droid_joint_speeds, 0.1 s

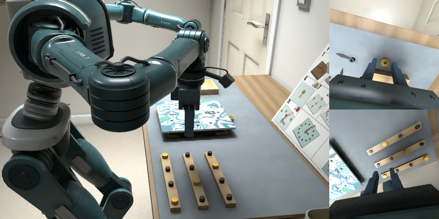R joints 81 65 -81 129 -93 93 -104, 352 -241 120, 1 1 -100, -22 -97 -1, 31. L joints 74 65 -84 91 -98 82 -62, 468 389 37, 0 1 -100, 100 2 0, 39. Torso joints 377. Base. Camera 218 -958 498, 9 91 -41, 99 -10 0

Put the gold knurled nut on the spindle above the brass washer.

[-0.04, 0.23, 0.03, 0.03, 0.01, -0.05, -0.82, 0.72, 0.00, 0.00, 0.00, 0.00, 0.00, 0.00, 0.00, 0.64, 0.000, 0.000, 0.000, 0.00]
